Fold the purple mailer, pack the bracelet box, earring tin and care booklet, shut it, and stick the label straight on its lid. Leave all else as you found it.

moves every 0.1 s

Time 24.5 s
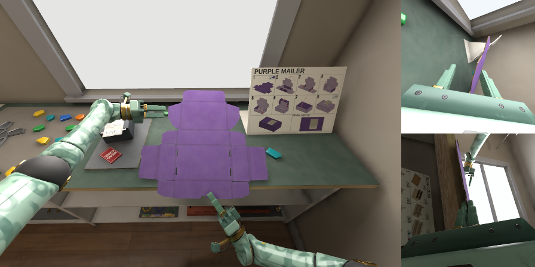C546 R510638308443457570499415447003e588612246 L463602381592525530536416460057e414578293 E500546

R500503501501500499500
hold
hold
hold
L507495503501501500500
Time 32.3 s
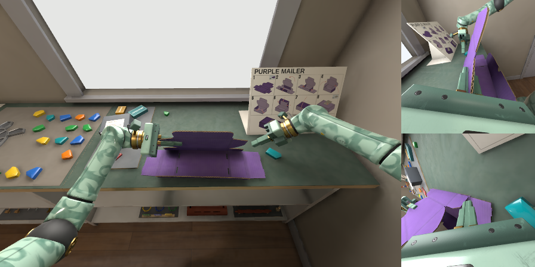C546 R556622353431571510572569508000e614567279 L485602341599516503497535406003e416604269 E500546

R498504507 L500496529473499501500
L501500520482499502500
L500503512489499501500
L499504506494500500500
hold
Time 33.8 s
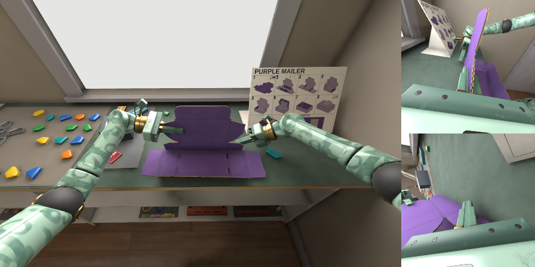C546 R542628357423562517564575515000e607574282 L485599351599516498497505400003e418595281 E500546

R503500477506501495500
R496500479507502492500
R490499479508504488500
R483499480506505484500
R475499483504506481500
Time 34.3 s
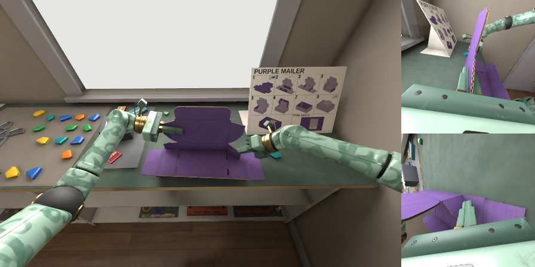C546 R540628347436571528577561519000e616567276 L485600351599517497496505400003e418595282 E500546

R472499489503507479500
R474499496504509479500 L501505499
R478499504504509480500
R479499508502508482500e461495530
R481499513501506486500
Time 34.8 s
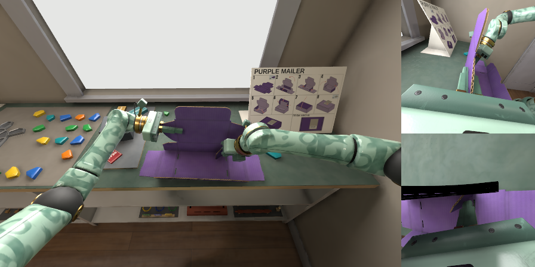C546 R527628344471587539596528509000e603563290 L485599351598517497496505400003e418595281 E500546

R484499517501504492500
R490500513500502496500
L501505499499500500500
R500499502
hold
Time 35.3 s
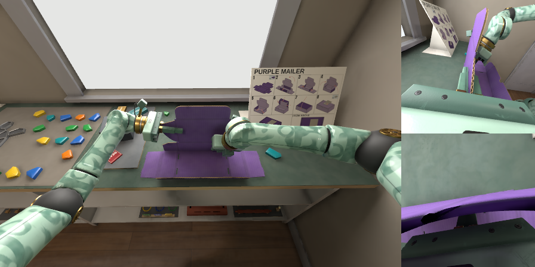C546 R522628349483590541598517505000e594563296 L485600352598517499498505400003e418595281 E500546

hold
R502481487493500502500
R506464471486500503500
R513469457484499503500
R519483448485499503500
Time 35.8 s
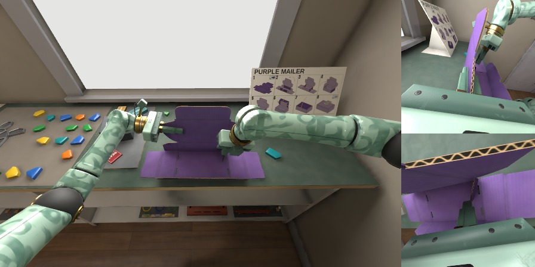C546 R526617335478595524598522502000e601556294 L485600351598517498497505400003e418595281 E500546

R523491445485499503500
R524496445485499502500
R524507449486499502500
R522520458489500502500
R516538475493500501500
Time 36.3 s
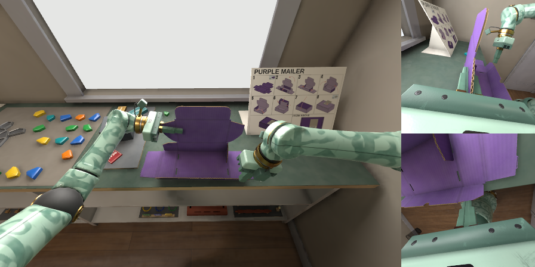C546 R537621310473596503596527497000e616555282 L485600352598517498497505400003e418595281 E500546

R510547493
R499501501500500500510 L500500501500500500500
R499501499500500500505
hold
L500500499
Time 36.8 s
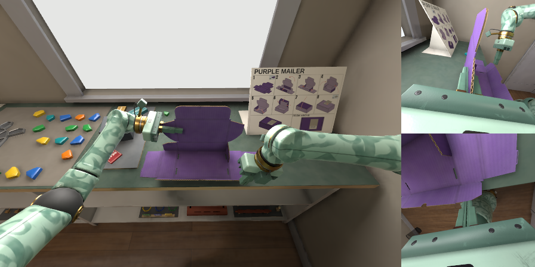C546 R537621309474596503596527497000e617556280 L485600352598517499498506400003e418595281 E500546

R500500499
hold
R501504494499499500500
R503511487498499500500
R503519487498499500500
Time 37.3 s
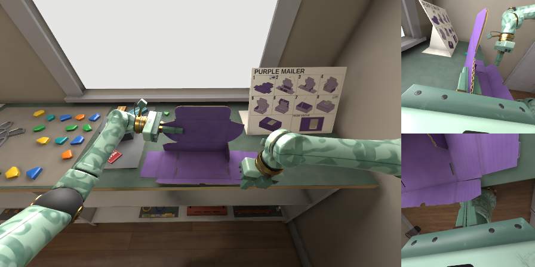C546 R537623307473596501596527497000e618557279 L485600351598517499498505400003e418595281 E500546

R502526495
R505521507
R510506519
R510493526
R504487528
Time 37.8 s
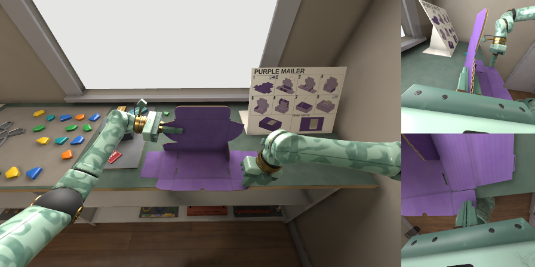C546 R541629313473596500596527498000e618559279 L485600351598517499498506400003e418595281 E500546

R496487527
R490488523
R484491518
R479493513
R476496508
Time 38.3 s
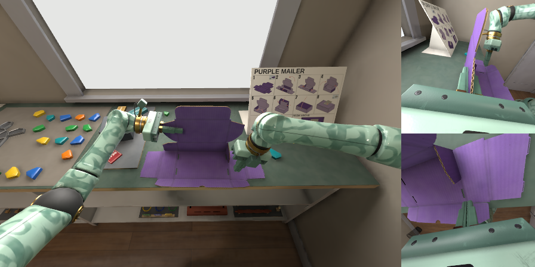C546 R533623324473596500596527498000e610557287 L485600351598517499498505400003e418595281 E500546

R476499503
R477503498
R479505493
R482507489
R484509486
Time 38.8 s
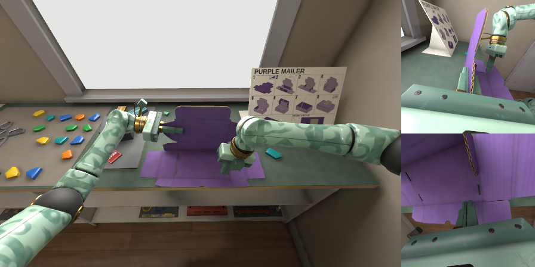C546 R522626321474596500596526498000e602559292 L485600351598517499498505400003e418595281 E500546

R489507488
hold
R501485506
R504460518501500499508
R506457520510501498500
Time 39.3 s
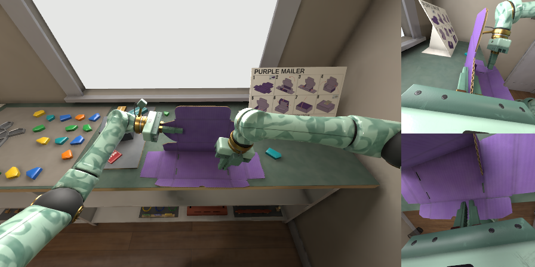C546 R521619322474597501597526498006e601556294 L485600351598517499498505400003e418595281 E500546

R507474515523503496507
R508488509533504494500
R509493506537505494507
R508494504537505495500
R508494504537505495507
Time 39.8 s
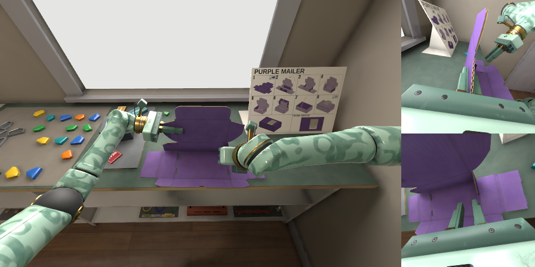C546 R526611328488578561599514503027e604555292 L485600351598517499498506400003e418595281 E500546

R508493503537505495500
R508492502538505494507e489536495
R508493501538505494500e487538492
R508494499537505494500e489544485
R507504497527504496500e493541481
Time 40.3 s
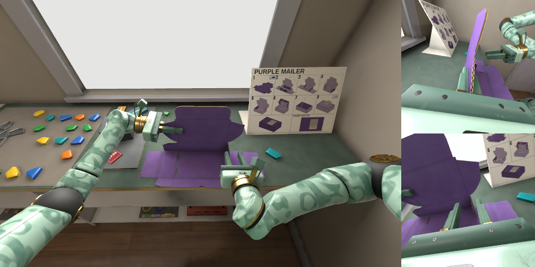C546 R530608329500524597600502499034e599574287 L485600351598517499498505400003e418595281 E500546

R503517497513502498500e496530484
R501518499e497517490
R500509500
hold
hold
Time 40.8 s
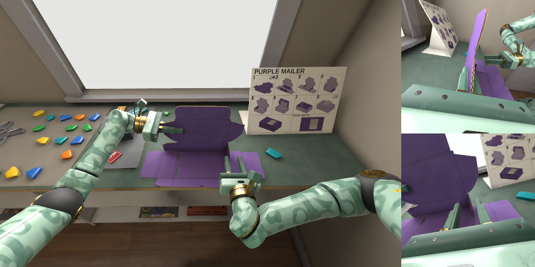C546 R531613329502517599600501498034e598582283 L485600351598517499498505400003e418595281 E500546

R501500499498500500490
R504501496488498501500
R506501493477495503488e522472504
R507501490471493504500e526461504
R507501488470493504494e526459502
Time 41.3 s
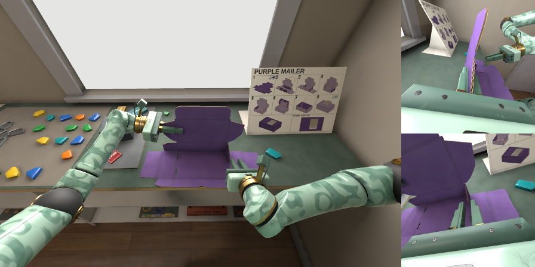C546 R533614325493549587600506505006e606572284 L485600351598517499498505400003e418595281 E500546

R507501486470493504500e525459498
R506501484470493504494e523461495
R507503477469494504500e521466492
R507506469469496504500e519475490
R507509459469497504500e516481489
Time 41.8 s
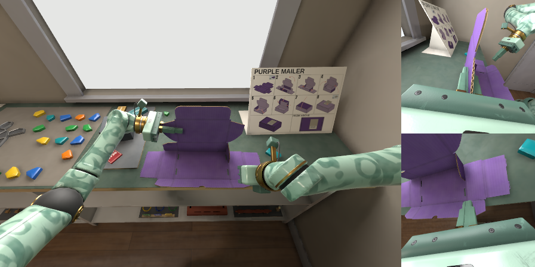C546 R537616314481584551598518508000e618554280 L485600351598517499498506400003e418595281 E500546

R506513455471498504500e512488490
R505523465481499502500
R504531480
R503530492500500500500
R502524498503500500500
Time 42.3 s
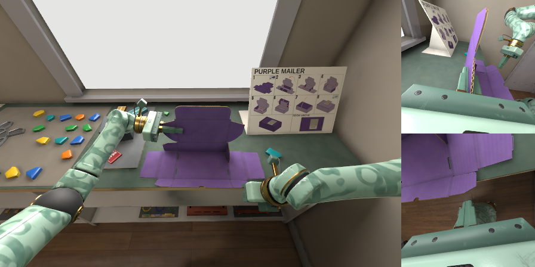C546 R539629300476593527597524504000e621557276 L485600351598517499498505400003e418595281 E500546

R501513500503500500500
R500504500
hold
hold
R500502512
R500505523
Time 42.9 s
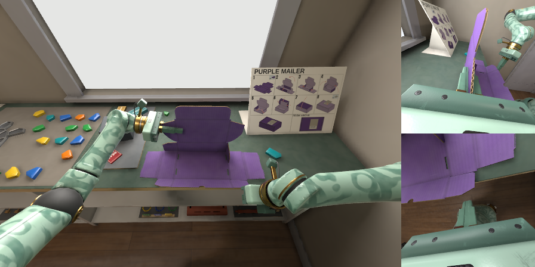C546 R539632300476593529597523505000e620559276 L485600351598517499498506400003e418595281 E500546

R502502521499500500500
R505498514498500500500
R506495511493500500500
R504492512488500501500
R502489519486500501500
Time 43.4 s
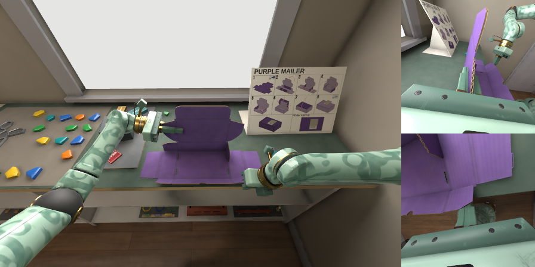C546 R541630310475595519597525502000e619555278 L485600352598517499498506400003e418595281 E500546

R499487525485500500500
R493487525488500500500
R487489521492500500500
R482492515496500500500
R477494511e479495517
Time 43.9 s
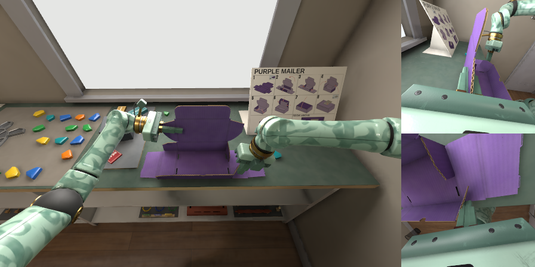C546 R536625322474597501597526497000e611549288 L485600352599517499498506400003e418595280 E500546

R476497506500500500500
R476499501
R477503496
R479506492
R482509488
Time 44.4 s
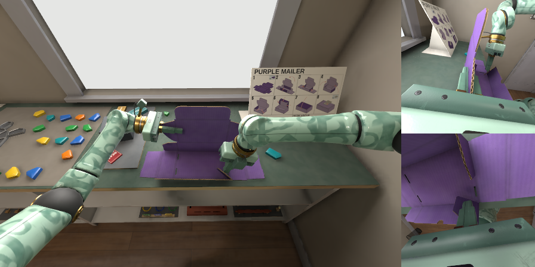C546 R525625323475597501597525497000e601550295 L485600351598517499498506400003e418595281 E500546

R486509486
R493506491
R498498498
R502475510
R504455520503500500510
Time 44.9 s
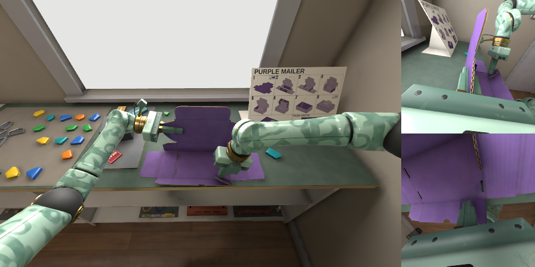C546 R520624320474597501597526497000e599549296 L485600351598517498497505400003e418595281 E500546

R507462519515502497508
R508480512528504495503
R509491507535505494500
R509494505537505494507
R508494504538504494500
